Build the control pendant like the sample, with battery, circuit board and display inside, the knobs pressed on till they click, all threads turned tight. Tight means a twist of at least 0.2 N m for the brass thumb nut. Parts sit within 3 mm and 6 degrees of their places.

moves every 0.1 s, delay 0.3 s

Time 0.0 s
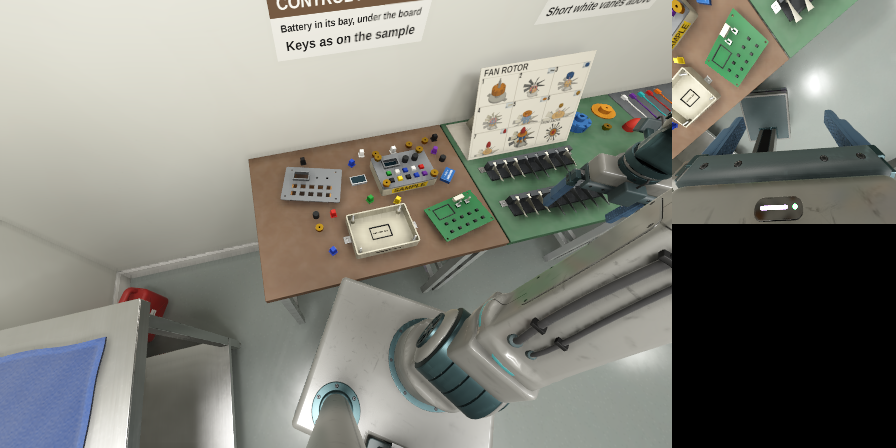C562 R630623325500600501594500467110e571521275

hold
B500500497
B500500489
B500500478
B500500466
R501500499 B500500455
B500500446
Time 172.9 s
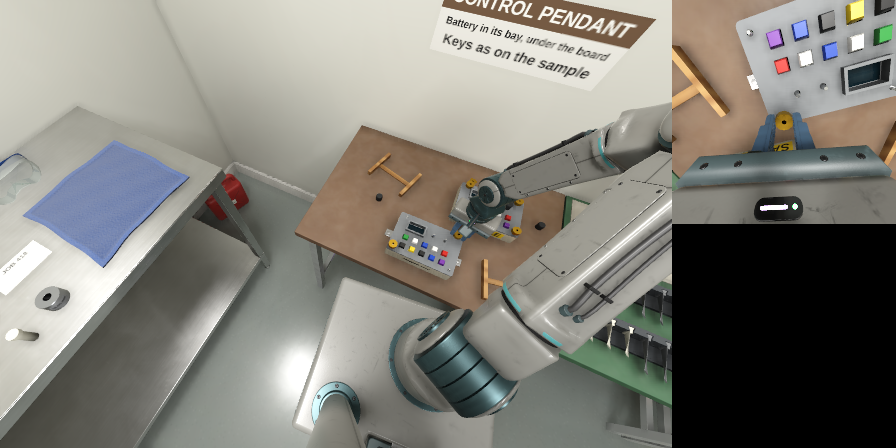C562 R595683340500600501434499575024e600545301

R501500499499557500500
R502500499499557499500
R502501498499558499500
R501501498499558500500
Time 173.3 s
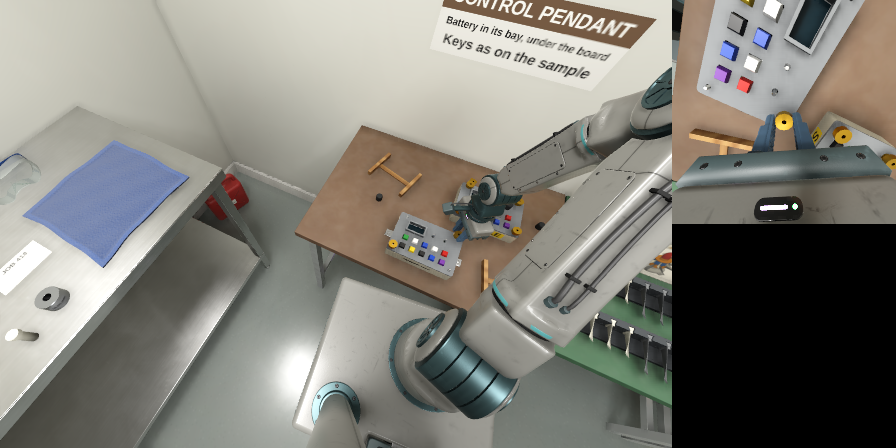C562 R595683340500600501510499599023e593543306

R501501498500557500500
R501501497500557500500
R501501497499557500500
R501501497499557500500
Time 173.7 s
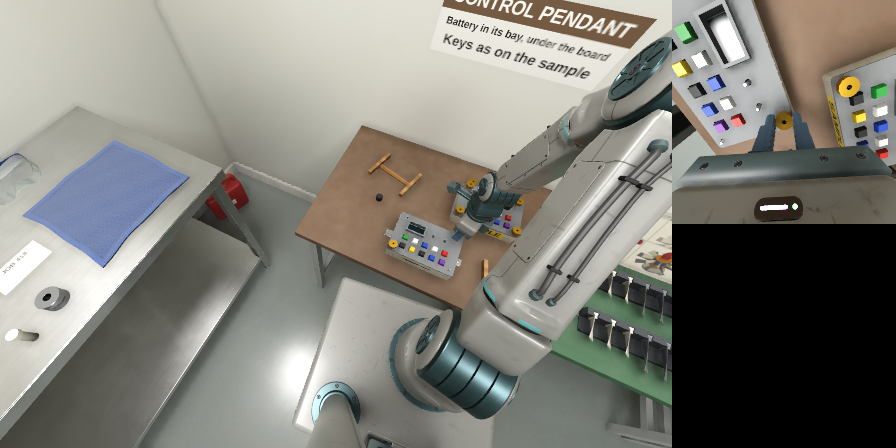C562 R595683340500600502580499560023e586542309

R501501497499557500500
R500501497499558500500
R500501497499558500500
R500501497499557501500
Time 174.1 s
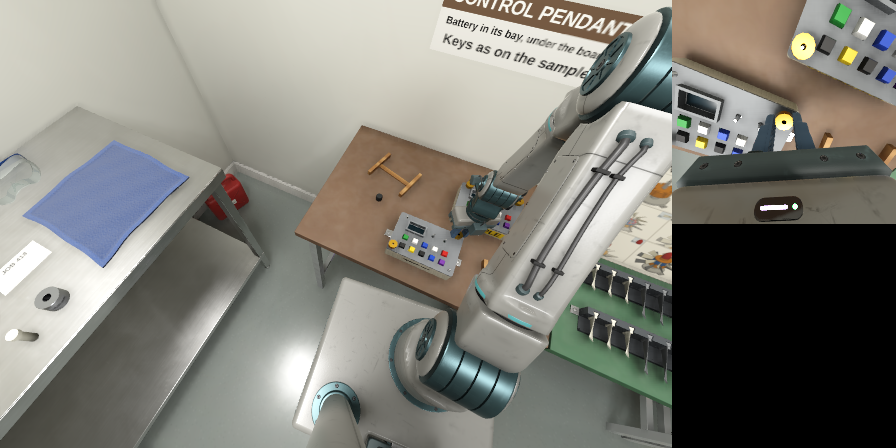C562 R595683340501600502599500483023e580542312

R500501497500557501500
R499501497500557500500
R499501497499557500500
R499501497499557500500
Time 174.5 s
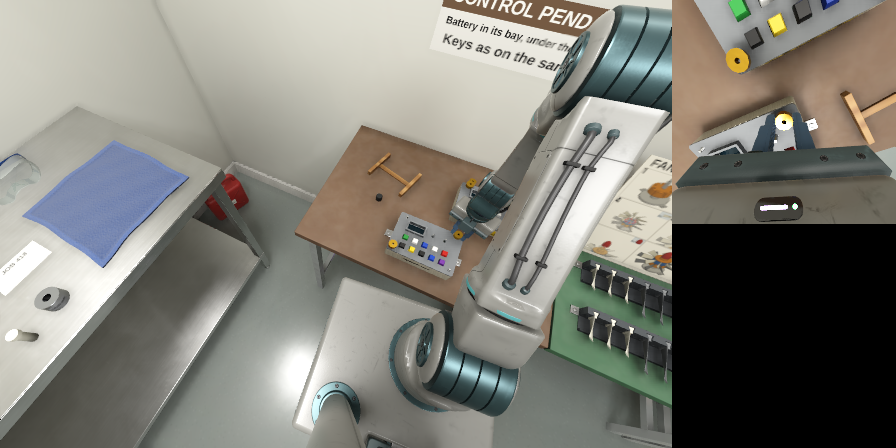C562 R595683340500600501555501416023e574543316

R499501498500557500500
R499501498500557500500
R499501498500557500500
R499501499500557500500
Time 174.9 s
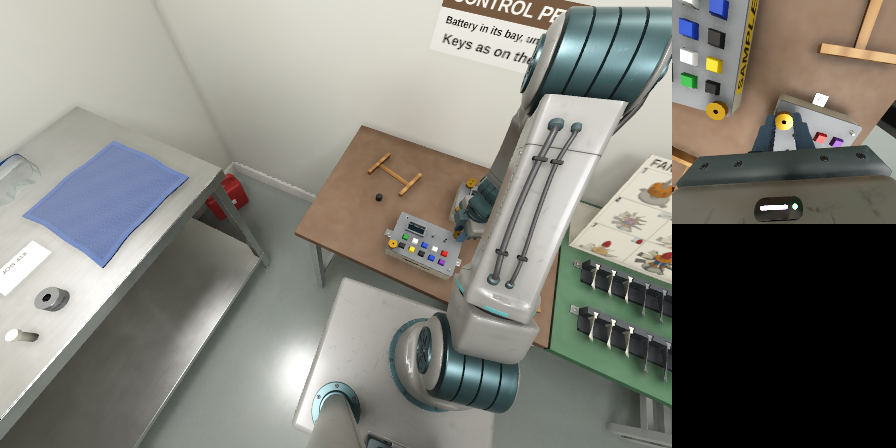C562 R595683340501600501476501403023e566544319

R499501499500557500500
R500501499500557500500
R500501499500557500500
R500501499500557500500
